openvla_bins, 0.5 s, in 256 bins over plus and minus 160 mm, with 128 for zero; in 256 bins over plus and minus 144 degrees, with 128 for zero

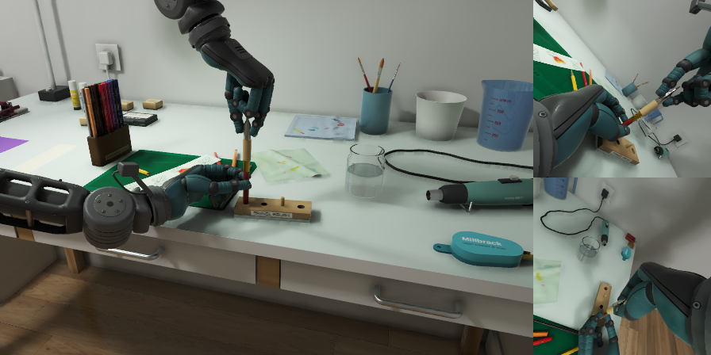R -31 -83 684, -6 91 42, 92 22 -34, 1, tips 16 35 125, 16 58 126, 6 44 65, -11 42 58. L -40 9 722, 100 3 0, -1 42 -91, 4, tips 16 -39 124, 22 -59 123, 5 -58 122, -10 -40 67. Base. Camera 372, 0 -90 -43

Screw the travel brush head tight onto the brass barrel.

128 128 128 128 128 128 40 127 120 128 127 136 128 128 128 131 128 127 132 128 128 128 128 128 128 0 128 128 128 128 128 128 128 128 128 128 128 128 128 128 128
